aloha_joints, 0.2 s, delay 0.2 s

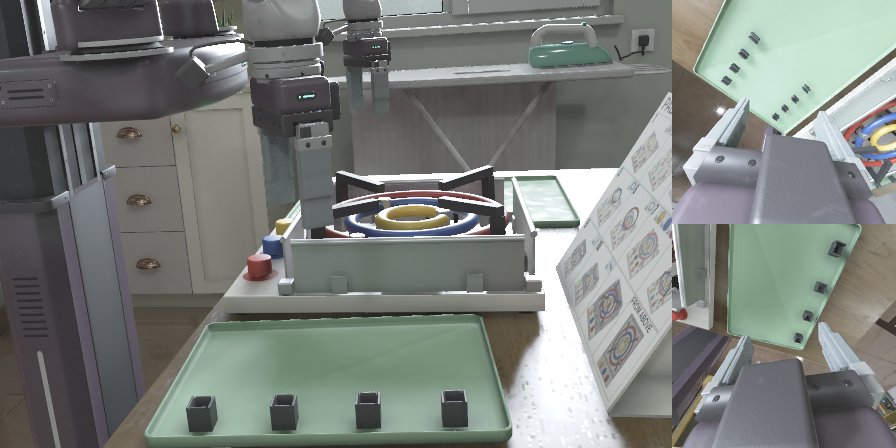R joints 37 26 19 125 -1 10 -65, 292 -360 201, 0 0 -100, 48 -88 0, 94. L joints 30 6 52 101 1 21 -2, 317 337 202, 0 -1 -100, 49 -87 1, 94. Torso joints 781. Base. Camera 416 -1059 383, -12 95 -28, 99 10 -7
[0.530, 0.097, 0.916, 1.769, 0.023, 0.361, -0.042, 1.00, 0.638, 0.454, 0.328, 2.183, -0.011, 0.176, -1.128, 1.00, 0.781, 0.000, 0.000, 0.000]

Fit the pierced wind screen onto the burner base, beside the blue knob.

[0.531, 0.102, 0.916, 1.763, -0.002, 0.358, -0.027, 1.00, 0.638, 0.454, 0.328, 2.183, -0.015, 0.176, -1.124, 1.00, 0.781, 0.000, 0.000, 0.000]
